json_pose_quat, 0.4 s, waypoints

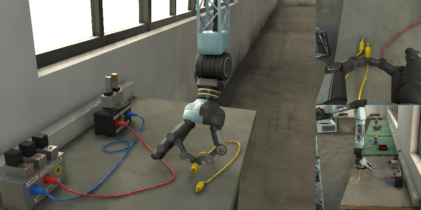R 402 -287 50, 20 44 -88, 96 -28 8, 0, tips 0 -13 157, 30 107 170, 0 10 159, -30 108 170. Camera 499 535 514, 1 -94 -34, -100 -1 0
{"arm": {"position": [0.402, -0.287, 0.050], "rotation": [0.117, -0.768, -0.591, -0.217], "gripper": 0.000, "thumb": [0.000, -0.013, 0.157], "index": [0.030, 0.107, 0.170], "middle": [0.000, 0.010, 0.159], "ring": [-0.030, 0.108, 0.170]}}

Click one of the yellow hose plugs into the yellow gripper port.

{"arm": {"position": [0.410, -0.309, 0.065], "rotation": [0.105, -0.822, -0.503, -0.246], "thumb": [0.000, -0.012, 0.156], "index": [0.030, 0.104, 0.172], "middle": [0.000, 0.008, 0.157], "ring": [-0.030, 0.103, 0.172]}}
